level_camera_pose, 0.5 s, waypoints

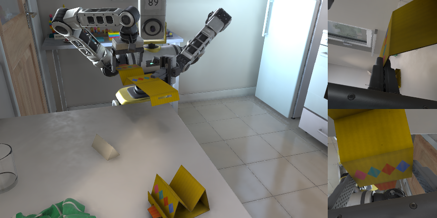R -149 338 1065, -13 96 25, -88 0 -48, 98. L -31 336 930, -52 0 -86, 1 100 -1, 1. Base. Camera 507, 0 45 90, 100 -1 0
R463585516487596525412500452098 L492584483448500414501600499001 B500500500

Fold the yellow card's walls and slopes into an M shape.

R463573516492599515412500452088 L489582489446524419479589541000
